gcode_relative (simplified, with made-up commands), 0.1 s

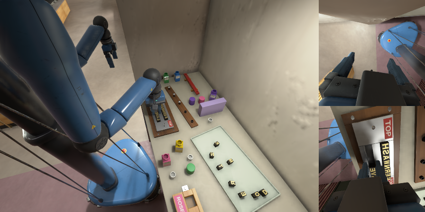R 325 -113 41, 0 0 -100, 94 -35 0, 23. L 299 329 143, 1 1 -100, -56 -83 -1, 94. Base. Camera 91 -536 629, 34 57 -75, 82 -57 -6

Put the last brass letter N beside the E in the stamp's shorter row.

T1 G91 G1 X0.7 Y-2.2 Z7.8 A0.0 B0.0 C-1.0 S22.8
